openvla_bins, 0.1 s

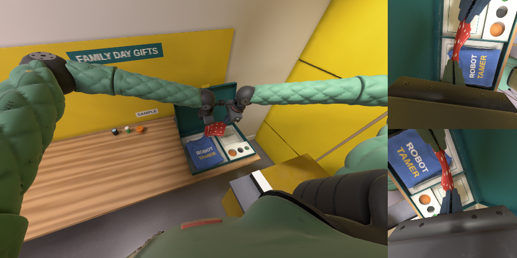R 183 -46 752, -24 50 83, -13 -87 48, 3. L 83 -34 741, 17 44 88, 19 86 -47, 2. Base. Head -18 48. Camera 724, 0 -66 -75

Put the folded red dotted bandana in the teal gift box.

136 123 135 131 126 127 12 137 124 134 131 125 126 11 128 128 128 128 128
